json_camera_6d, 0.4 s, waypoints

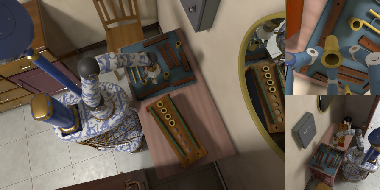R 68 -111 1288, 11 29 95, -30 -90 31, 31, tips 0 -24 146, 20 11 146, -20 12 146. Base. Camera 1400, -11 -31 -94
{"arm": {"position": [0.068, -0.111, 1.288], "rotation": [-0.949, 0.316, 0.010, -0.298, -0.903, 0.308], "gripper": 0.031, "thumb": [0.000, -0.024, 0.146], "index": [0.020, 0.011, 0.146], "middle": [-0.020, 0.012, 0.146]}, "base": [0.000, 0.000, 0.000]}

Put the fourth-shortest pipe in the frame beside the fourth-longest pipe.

{"arm": {"position": [0.122, 0.010, 1.214], "rotation": [-0.949, 0.315, 0.009, -0.296, -0.902, 0.315], "gripper": 0.016, "thumb": [0.000, -0.015, 0.142], "index": [0.006, 0.004, 0.140], "middle": [-0.008, 0.005, 0.140]}, "base": [0.000, 0.000, 0.000]}
